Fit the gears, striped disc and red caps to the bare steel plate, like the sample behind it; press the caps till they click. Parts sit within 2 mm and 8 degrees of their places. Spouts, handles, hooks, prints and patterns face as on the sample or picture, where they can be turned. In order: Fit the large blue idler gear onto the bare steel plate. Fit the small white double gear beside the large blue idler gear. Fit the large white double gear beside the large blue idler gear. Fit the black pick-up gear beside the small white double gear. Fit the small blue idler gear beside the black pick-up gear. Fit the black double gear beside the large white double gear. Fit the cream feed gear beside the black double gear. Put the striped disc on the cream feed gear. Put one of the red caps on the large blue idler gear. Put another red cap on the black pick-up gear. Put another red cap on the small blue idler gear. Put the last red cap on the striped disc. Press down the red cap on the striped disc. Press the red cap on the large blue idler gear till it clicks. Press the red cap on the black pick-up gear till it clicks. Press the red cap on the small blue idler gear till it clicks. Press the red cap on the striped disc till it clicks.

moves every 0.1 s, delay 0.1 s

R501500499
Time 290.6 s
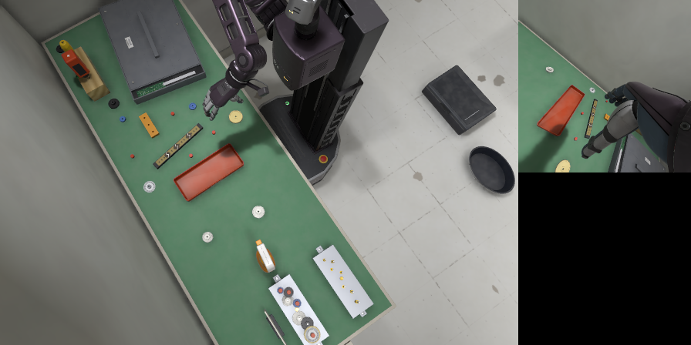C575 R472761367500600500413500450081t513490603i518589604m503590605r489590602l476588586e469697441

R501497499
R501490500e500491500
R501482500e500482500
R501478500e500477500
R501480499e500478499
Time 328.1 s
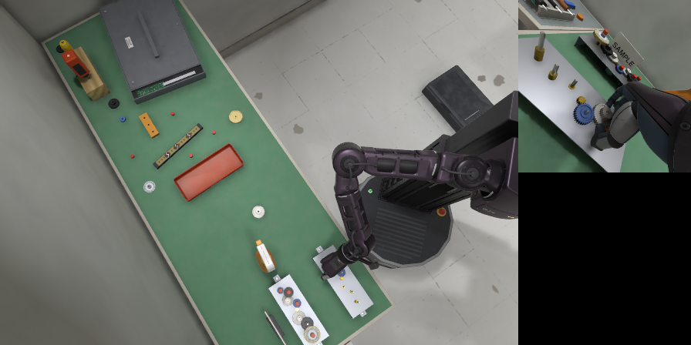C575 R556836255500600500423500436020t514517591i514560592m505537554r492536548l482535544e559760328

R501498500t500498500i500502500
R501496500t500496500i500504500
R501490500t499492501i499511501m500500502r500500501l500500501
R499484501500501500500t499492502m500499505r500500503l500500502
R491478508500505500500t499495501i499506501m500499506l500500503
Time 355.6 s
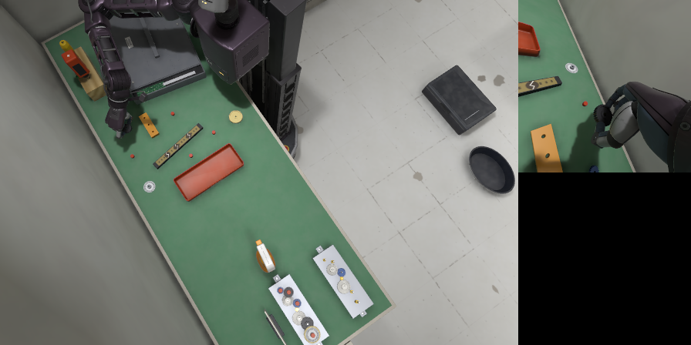C575 R383817370501600500465500407017t514519590i514559591m505538554r492535549l482534544e367765459

B492534571
B491535574
B491536576
B491537579
B490538580
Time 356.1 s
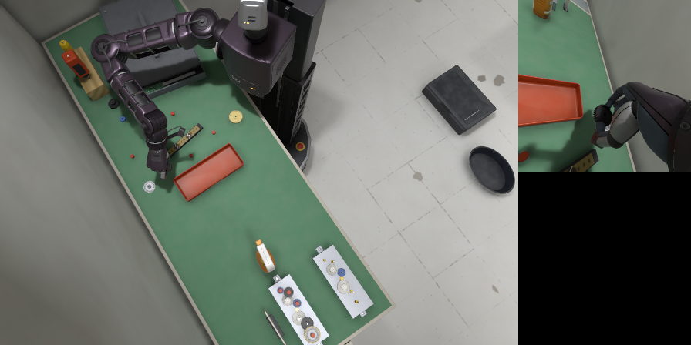C575 R422817335500600500492500400017t514519590i514559591m505538554r492535549l482534544e381765417

B490538579
R502499501 B491537578
B491536575
B491534572
B492532566
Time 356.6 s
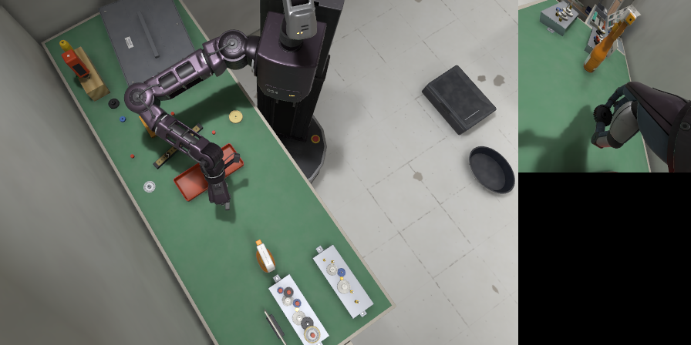C575 R472818311500600500522500402017t514519590i514559591m505538554r492535549l482534544e410765377

B493529562
B494526555
B495523548
B496519539
B497515531
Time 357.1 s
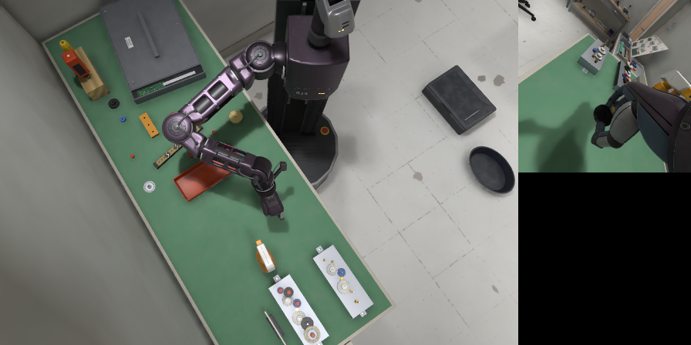C575 R512817304500600500542500409017t514519590i514559591m505538554r492535549l482534544e438765353

B498511522
B499506513
hold
hold
hold
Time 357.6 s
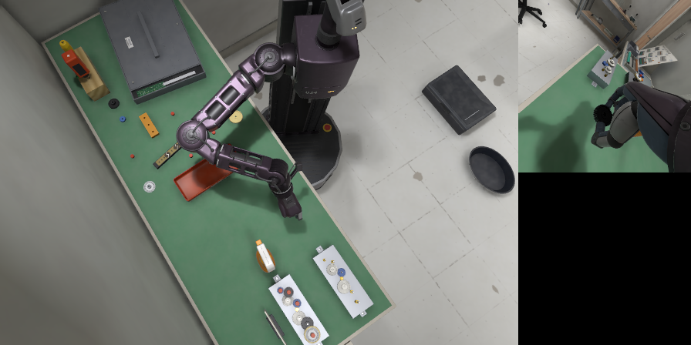C575 R523817303500600500548500412017t514519590i514559591m505538554r492535549l482534544e448765347

hold
hold
R507499494500499500500
R513497486500498500500
R521496476499496501500
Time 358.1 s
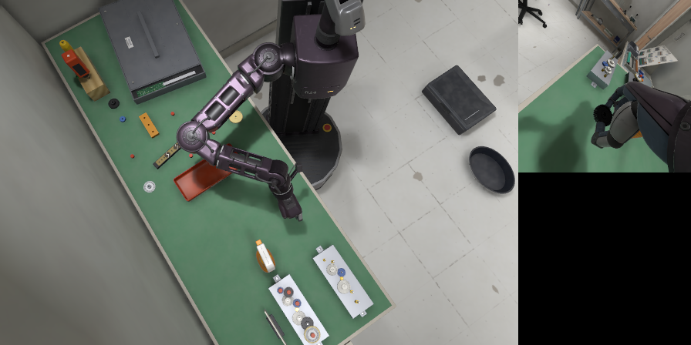C575 R524817301500600500548500412017t514519590i514559591m505538554r492535549l482534544e449765347

R527495469499494501500
R532494464500493500500
R534493461500493500500
R535494459499493500500
R535495458499493500500t501503499i500496500e543495478
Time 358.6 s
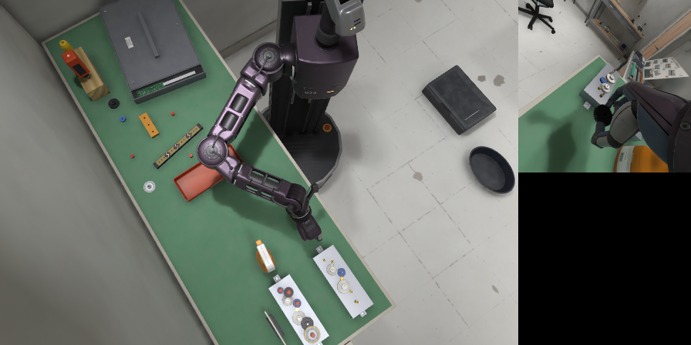C575 R539815284499600501558501418017t514519590i514559591m505538554r492535549l482534544e464764335

R535497458499493500500
R533499459499493500500
R528505466499494500500
R521510474499496499500
R513514485499497500500
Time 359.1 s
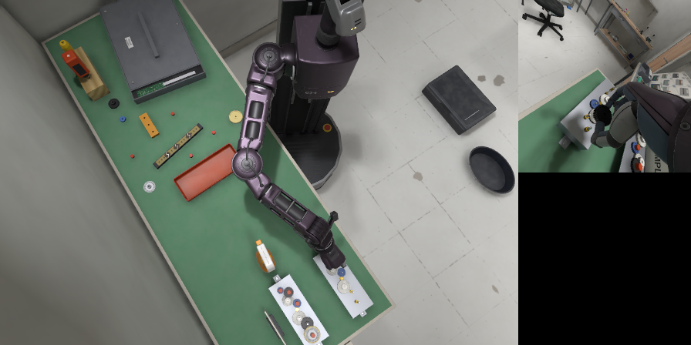C575 R555815263500600501567501426017t515519590i514559592m505538554r492535549l482534544e488764326

R506514494
R502511499
R500507500
R500504501
R501502502
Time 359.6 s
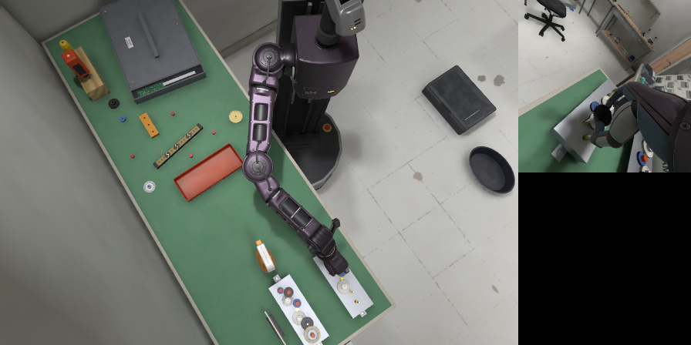C575 R557821260500600500568500427017t515519590i514559592m505538554r492535549l482534544e496768325

hold
R501500501
hold
Ri501495498
hold
hold
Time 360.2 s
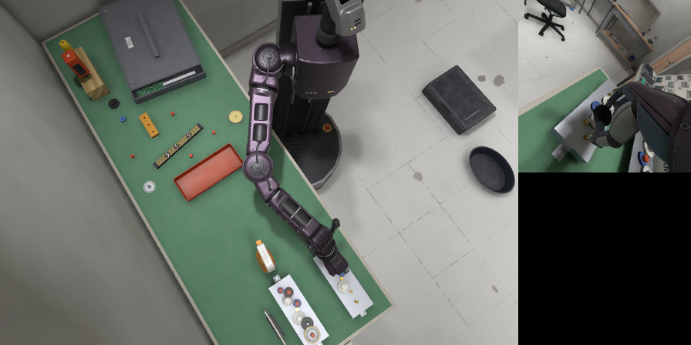C575 R557821260500600500568500427017t515519590i514559592m505538554r492535549l482534544e496768325

hold
R501499502
hold
hold
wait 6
R502508501
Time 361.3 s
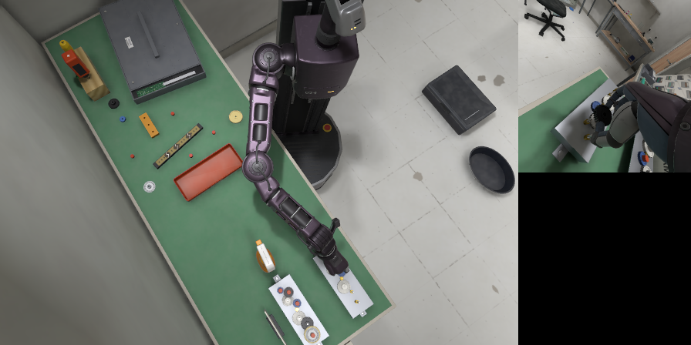C575 R557821261500600500568500427017t515519590i514559592m505538554r492535549l482534544e495768325

R502517500
R502519500
R501515500
R501510501t499503499
R501507501
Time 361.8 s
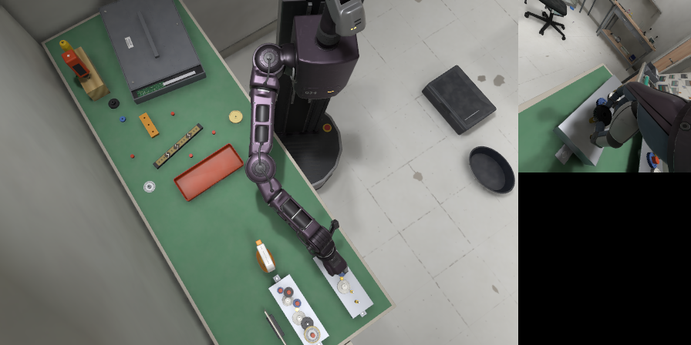C575 R557828260500600500568500427017t515519590i514559592m505538554r492535549l482534544e498772326

R501507501
R501507501
R501508501
R501508501
hold
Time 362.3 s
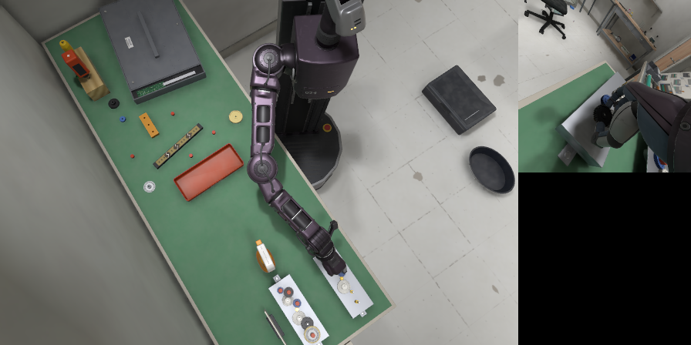C575 R558832260500600500568500427017t514519591i514559592m505538554r492535549l482534544e499775326

R500502501
R500500501
hold
hold
hold
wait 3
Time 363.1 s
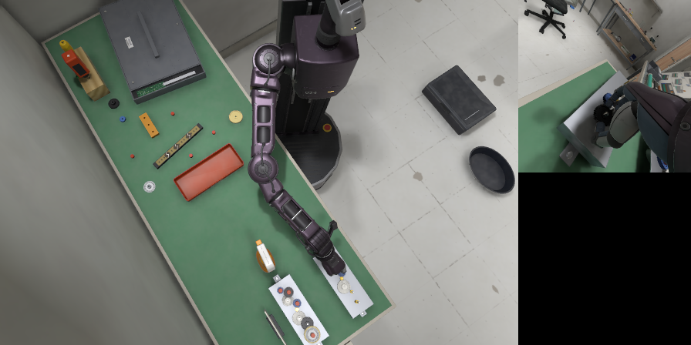C575 R557834260500600500568500427017t514519591i514559592m505538554r492535549l482534544e499776327

Rt500501499i500497499
R500499501t500501500i500499500
R500498501t500498500i500502500
R501497501t500495501i500504500
R501490501t499494501i499504500
R498482503t499497500i499504500m500500501r500500501l500500501e490487497
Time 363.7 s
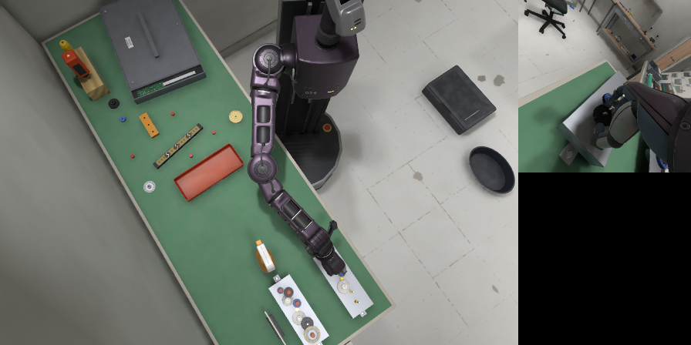C575 R557833260500600500568500427021t514516591i514562592m505538554r492535549l482534544e499775326

R489474512500502500500m500499504
R478472523500503500500m500500505r500500502
R467477532500504499500m500500505r500498503l501498503
R461485537501505500500m500500504r500498503
R458491540501505500500m500499503r500498503
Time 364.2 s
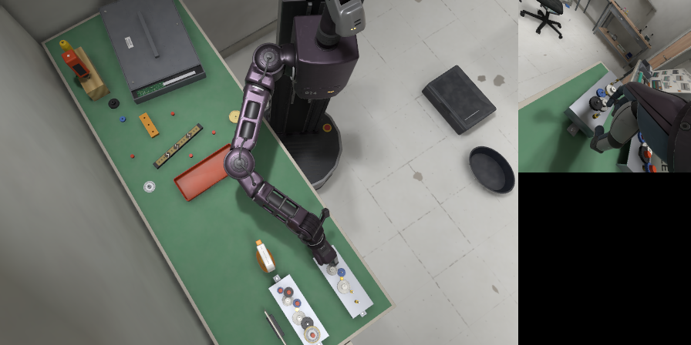C575 R547821270500600499565499424025t513514591i513565592m505537559r492534551l482533546e482768328

R458495540501505500500r500500502l500500502
R457498540501506500500m500500501r500500502
R457500540501506500500
R457501540501506500500r500500501l500500501e457496535
R456501539501506500500r500501501e460494538
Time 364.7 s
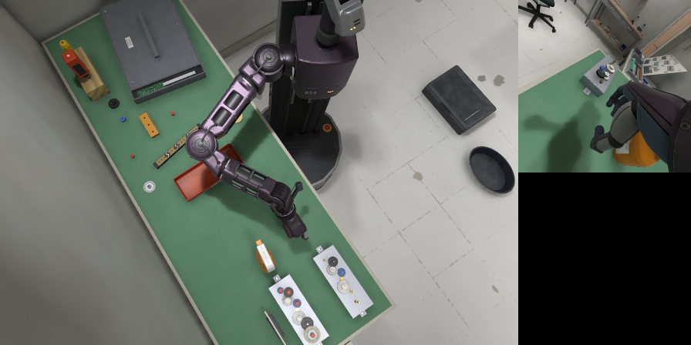C575 R524820290500600500557500418024t513514591i513565592m505537562r492533554l482532549e455766341

R455501539500507501500
R455502539500508501500
R455502538501508500500
R456501537501508500500
R456501536501509500500
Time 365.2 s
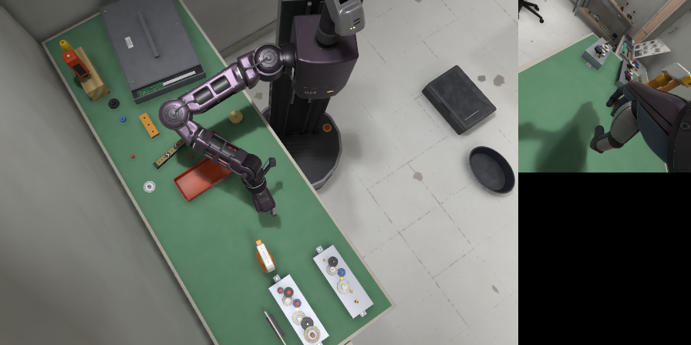C575 R500821309500600500545500411024t513514591i513565592m505537562r492534555l482532550e436763364

R455501536500510500500
R454501535500510501500
R454502535501511501500
R455502534501512500500
R454502534500512500500e500481557
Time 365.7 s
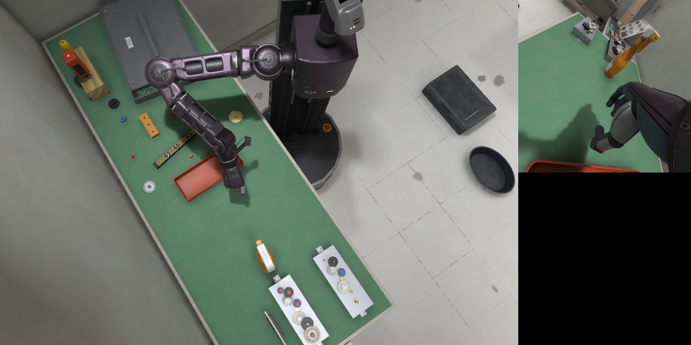C575 R476821328500600500528500404024t513514591i513565592m505537562r492534555l482532550e426756393

R453501534500512500500e505482556
R453501533501513500500e508482552
R453501532501514500500
R453502531500515501500
R452502531500516501500
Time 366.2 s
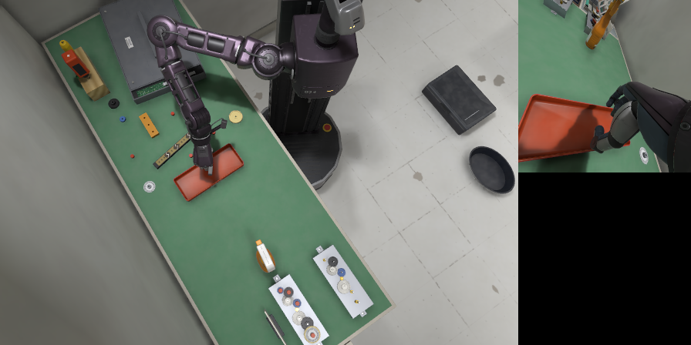C575 R451822345500600500504500400024t513514591i513565592m505537562r492534555l482532550e429746421

R452501530501516500500
R452501530501516500500
R451502530500517501500
R451502529500518501500
R451501529500518500500
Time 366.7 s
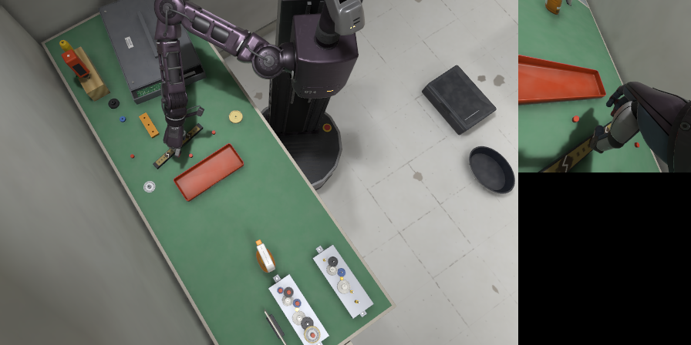C575 R425823361500600500475500403024t513514591i513565592m505537562r492534555l482532550e435737434

R450501529501518500500
R450501528501519501500
R451501527500520501500
R451502527500520501500
R451503527500520500500
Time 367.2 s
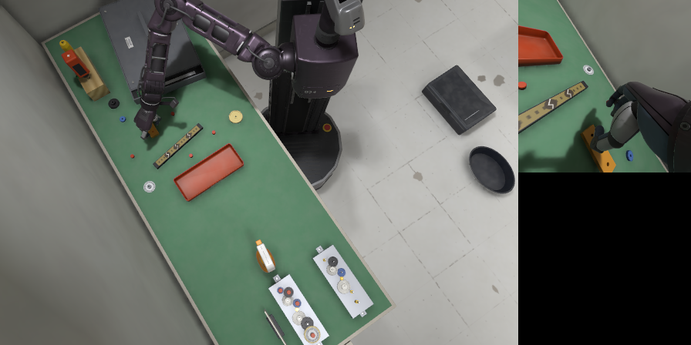C575 R399824376500600500444500417024t513514591i513565592m505537562r492534555l482532550e437732435

R451504527501520500500
R451506526501520501500
R453508524501519501500
R457512522500517501500
R466517517500514501500
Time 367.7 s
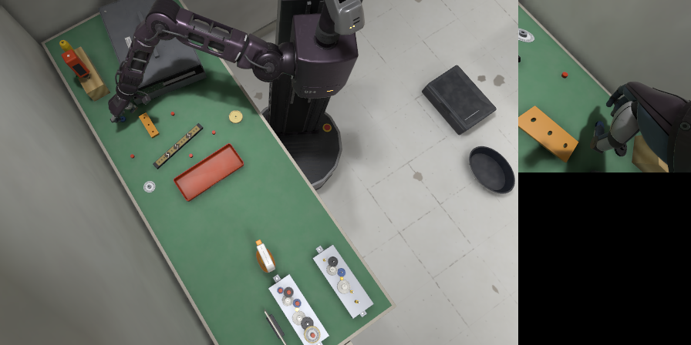C575 R373827390501600500419501442024t513514591i513565592m505537562r492534555l482532550e432731420

R479518510500509501500
R491517504
R499513501501502500500
R501508499
R502505499
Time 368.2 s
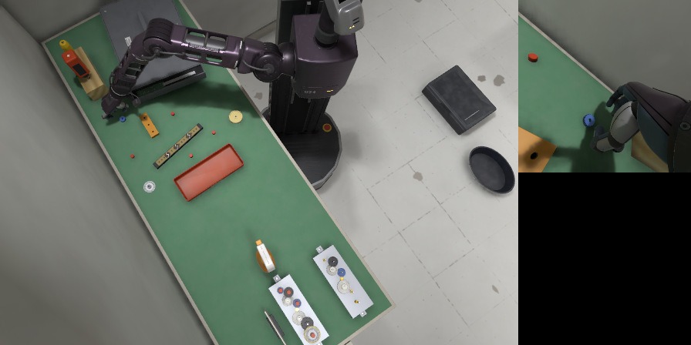C575 R365835394500600500413500452024t513514591i513565592m505537562r492534555l482532550e428740412

R502503499
hold
hold
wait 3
R503500498
hold
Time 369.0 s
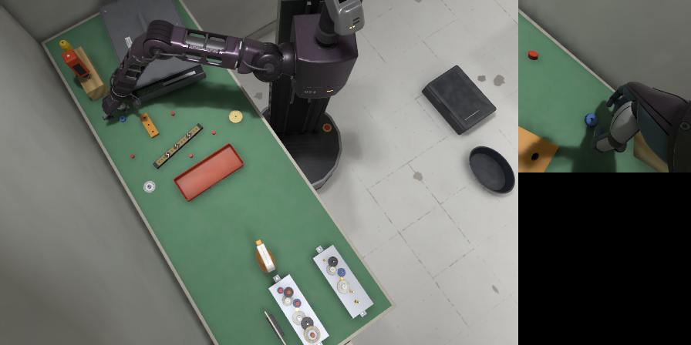C575 R365836394500600501412501452024t513514591i513565592m505537562r492534555l482532550e427742411

hold
hold
R503507498t500502499i500499499e498507493
R503515498t501506499i501493498m500500499r500500499l500501500e497514492
R502519498t501504500i501495500m500500501r499500500
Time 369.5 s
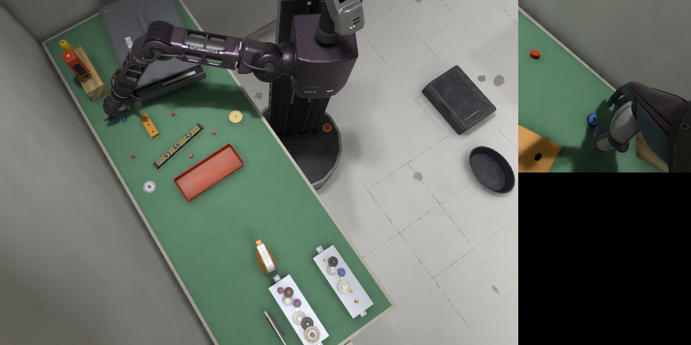C575 R366838394500600500412501452023t513515590i513564591m505537562r492534555l482532550e427742411

R501517498t501505499i501494498m500500499
R502512498t501512497i502489496m500500498r500500498l500500498
R502508499t500499500i500498500m500500501r501500500l500499500
Rt500504499i500495499m500500499r500500499l500500499
Rt500494502i499506503m500500502r500500501l500500501
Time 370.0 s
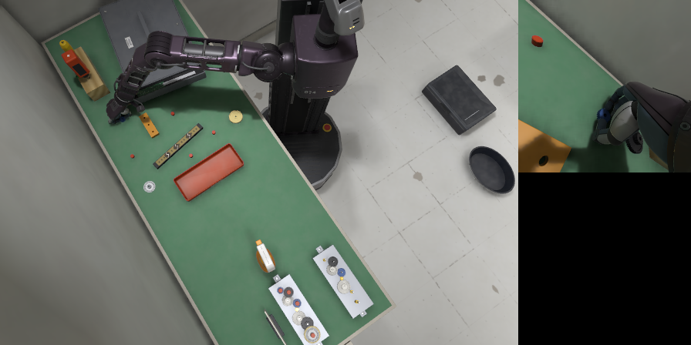C575 R365845393500600500412500452011t514523589i515555590m505536561r492534554l482533549e426749408

R502500499t500496501
Ri499506502r500500501
hold
Rt500505500i500496500
Rt500505500
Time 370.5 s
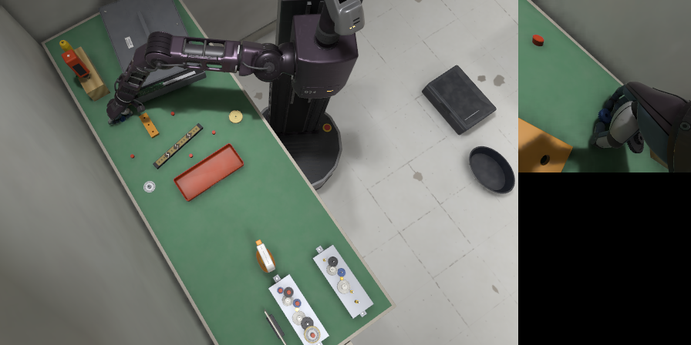C575 R366845393500600500412500452017t514518590i514559591m505537563r492534555l482533550e426749408

hold
R502500500t500503500i500496501
Ri500496501
Rt500498500i500496500
Rt500499499i500499499
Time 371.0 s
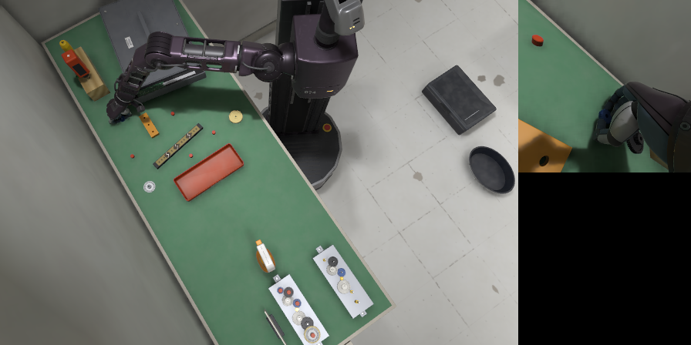C575 R365845393500600500412500452009t514524591i515554592m505537563r492534555l482533550e426749407

Rt500502499i500498499m500500498r500500498l501500499
Rm500500497l501500498
R502500499t501503499i501498499r500500497
Rt501503499i501497499m500500497l500500498
Rm500500497r500500498l500500498
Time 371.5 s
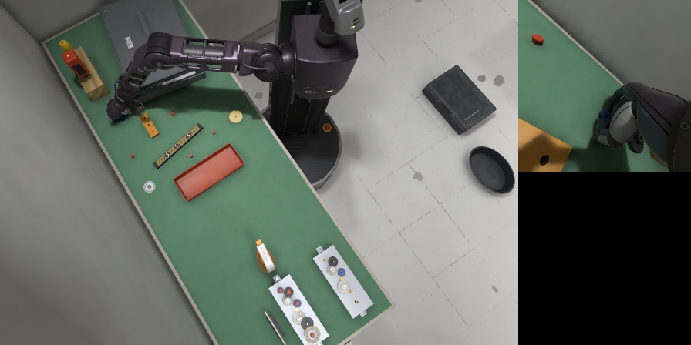C575 R366846393500600501412500452009t514524590i515553591m505537560r492534553l482533548e426749407

Rr500500498
Rm500500498l500501498
hold
Re500503506
Rr500501499
Ri500497500e501503510
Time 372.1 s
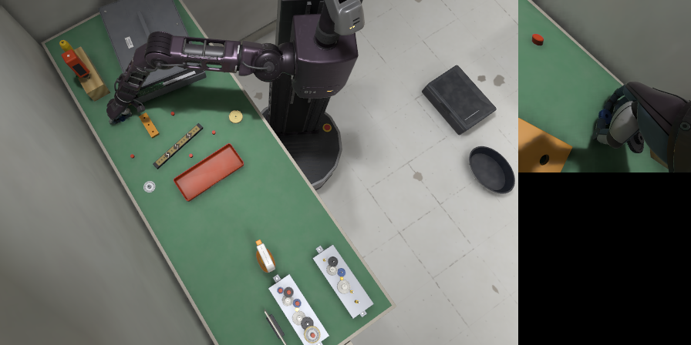C575 R365846393500600501412500452009t515524590i515553591m505537556r492534550l482534545e426749408

Re501504512
hold
R502496500e501500507
R502488500
R508479496500498500500i500496499
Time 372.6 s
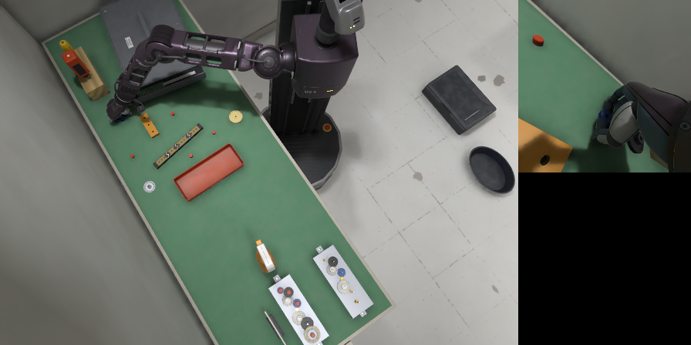C575 R366845393500600500413501452009t515524590i515553592m505537556r492535550l482534545e427750414

R519471488500495500500i500497499
R531471480499491500500r500500501l500500501
R540478473499488500500m500500501
R546487469500486500500e512501533
R549493468500485500500e509504523
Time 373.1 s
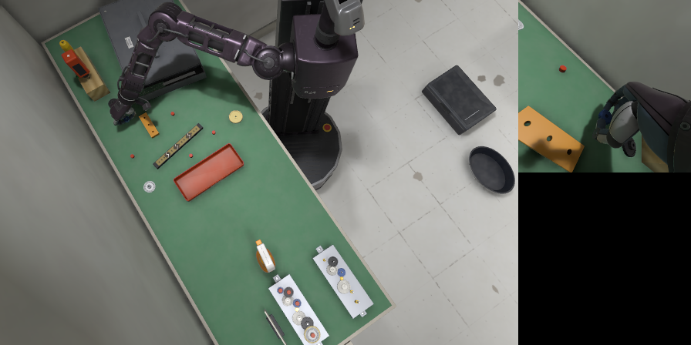C575 R376833386500600500418500442008t515524590i515553592m505537556r492535550l482534546e432741428

R550497467500484500500i501496498e506506515
R550499467500484499500t500503499m500500499
R549500468500485499500r500500499
R549501468500485499500l500500499
R549501468500485500500
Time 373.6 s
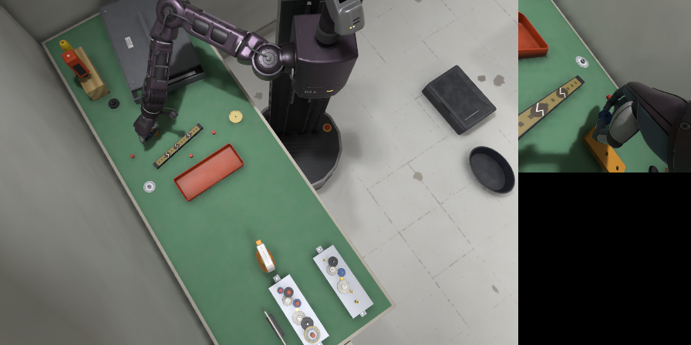C575 R401831370500600500437500422008t515524590i515553592m505537557r492535551l482534546e435745437

R549500468500486500500
R548499468500486499500
R549499468500486499500
R548499468500486500500
R549498468500486500500t499502499
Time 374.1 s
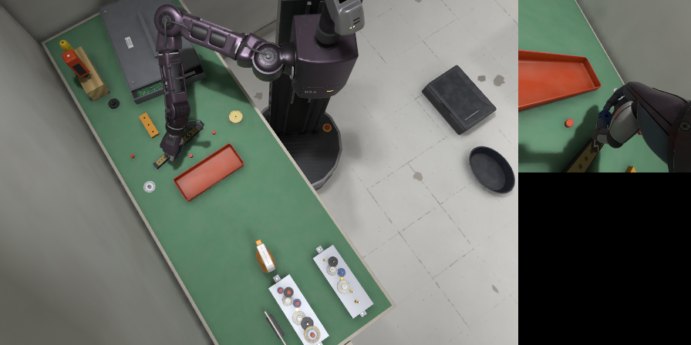C575 R426831354500600500459500409008t515524590i515553592m505537556r492535550l482534545e432750432

R548498468500487499500t499503499e489512470
R548497468500488499500
R547497468500489500500t500502499
R547496467500490500500t500503499
R547496467500491500500t500502499
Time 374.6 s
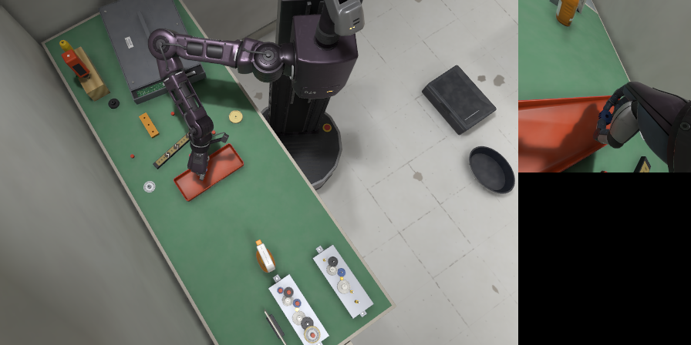C575 R450830338500600500481500402008t514524590i515553592m505537556r492535550l482534545e427756414

R548495466499492500500l501500501
R547494467499493500500m500500501r500500501
R547493467500494499500
R546493467500496499500e514498439
R545493467500497500500
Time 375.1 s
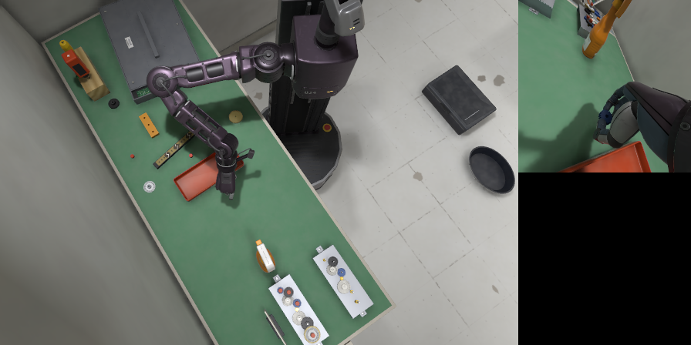C575 R475827320500600500495500400008t514524590i515553592m505537557r492535550l482534546e427758385

R545492466
R546492466500498500500
R545491466500499500500
R545491466e535494453
R545491467499501500500e538494457
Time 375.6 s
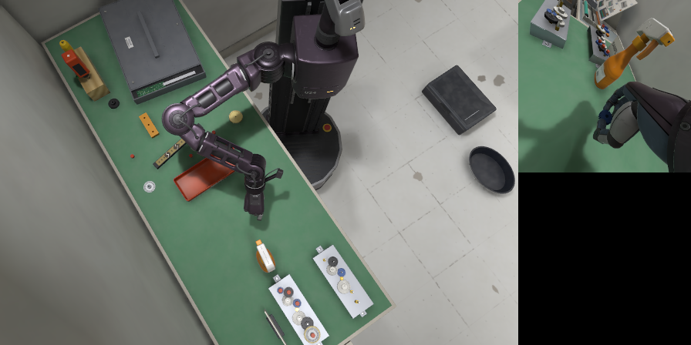C575 R498823302500600500498500400008t514524590i515553592m505537557r492535551l482534546e441757355

R544489467499502500500e539494462
R544489467500503500500
R544489466500503500500
R545490466499503500500
R545491467499504500500
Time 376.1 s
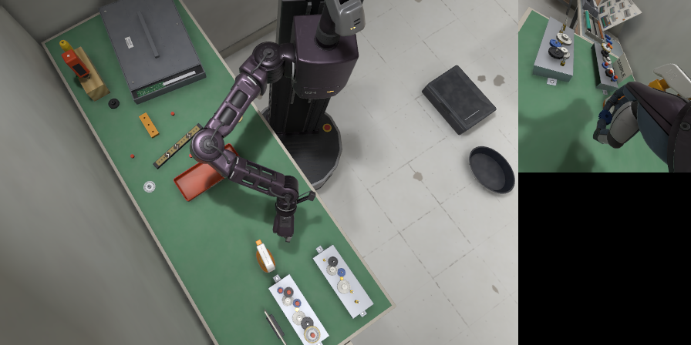C575 R521818285500600501494501400008t514524590i515553592m505537557r492535551l482534546e463754335

R545493467499504500500e550500479
R545495467499504500500e554500482
R542499469499504500500t501502500
R535505474499504500500m500500499
R526510481499503500500t501503499r500500499l500500499
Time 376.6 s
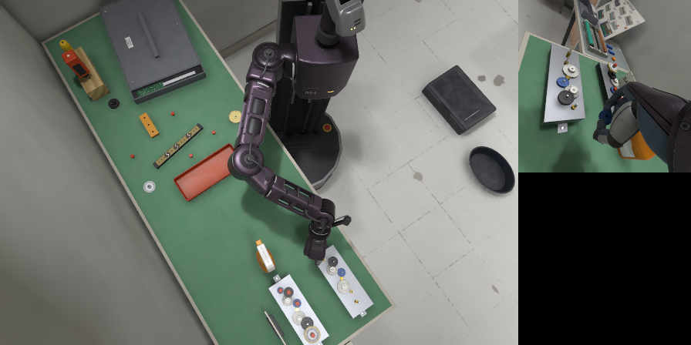C575 R544816267500600501487501401008t514524590i515553592m505537557r492535551l482534546e490755325

R514514490
R504513496
R500510500t500502499
R500506501l500500501
R501504501r500500501
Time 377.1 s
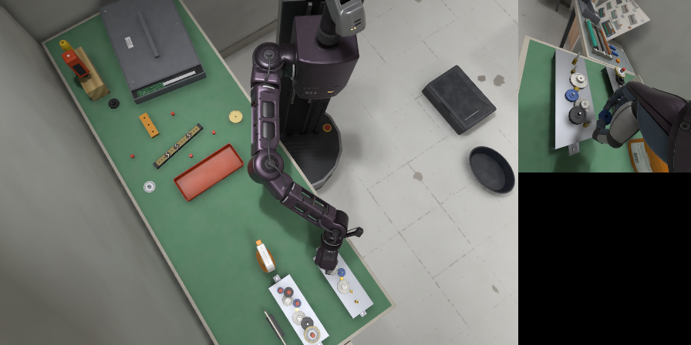C575 R551821261500600500484500401008t515524591i515553592m505537556r492535550l482534545e501760324

R501503501m500500501
R500501501
hold
hold
hold
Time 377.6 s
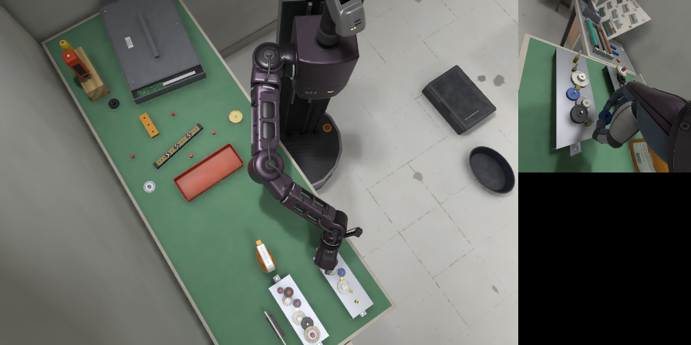C575 R551823261500600500485500401008t515524591i515553592m505537557r492535551l482534546e501761324

hold
hold
R500499502
R500499503
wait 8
R503507501
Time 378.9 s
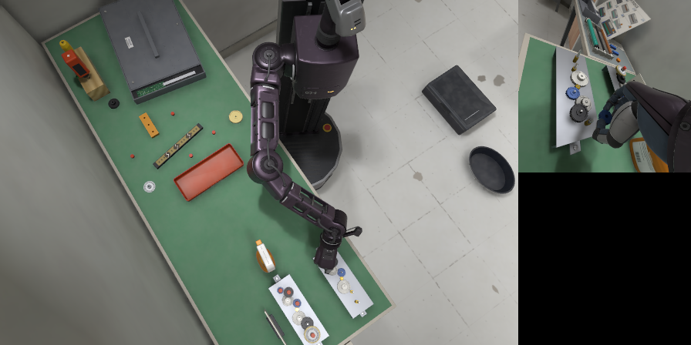C575 R551823262500600500485500401008t515524591i515553592m505537557r492535551l482534546e500761324

R505514501
R505515501
R503512501
R501509501
R501506501
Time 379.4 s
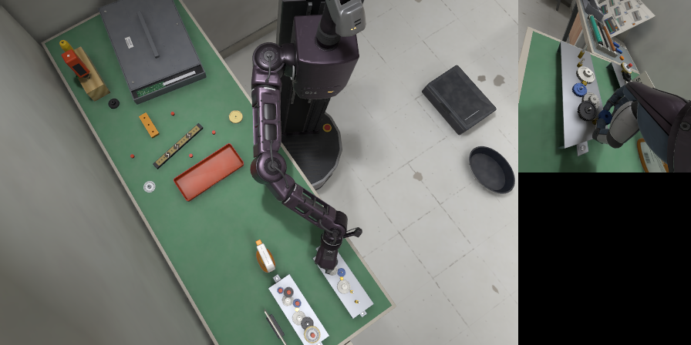C575 R552829262500600500485500401008t515524591i515553592m505537557r492535551l482534546e503765324

R501506501
R501507501
R500508501
R500508501
R500506501
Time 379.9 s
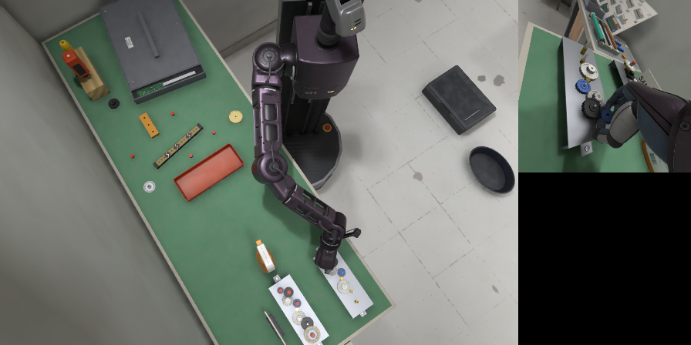C575 R552832262500600500485500401008t515524590i515552591m505537557r492535551l482534546e504767324

hold
hold
Rt500502500
Rt500502500
Rt500501500i500499500
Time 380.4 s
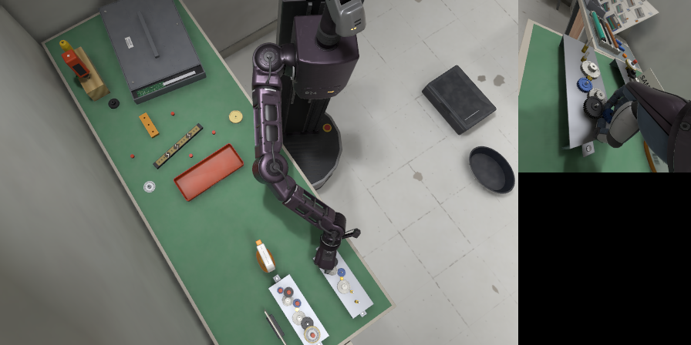C575 R552834262500600500485500401006t515525590i515551590m505537557r492535551l482534546e504768325

R500499502t500499500i500499500
R500498502t500497501i500502500
Rt500495501i500504500
R500493501t499490500i499512500m500500501r500500501l500500501
R500486501t497488501i497519500m500500503r500499502l500499502
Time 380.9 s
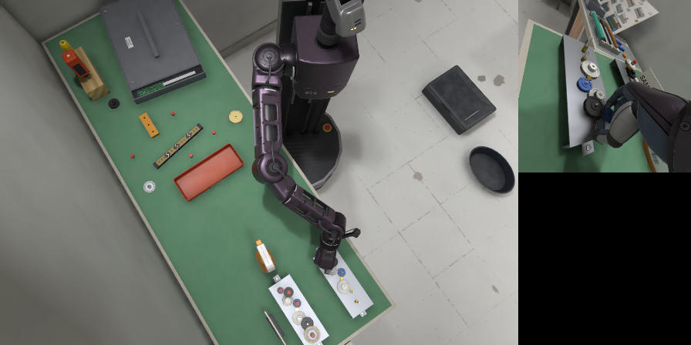C575 R552833262500600500485500401011t515522591i515554591m505537557r492535551l482534546e504768325

R493478507500498500500t498490500i498515500m500500504r500499503
R482474516500495500500i499507500l501499502
R469477526500493500500t500497499m500500502l500500501
R460484533500491500500r500500502l500500501e441483510
R455493537500490500500m500500501l500500501e439486516
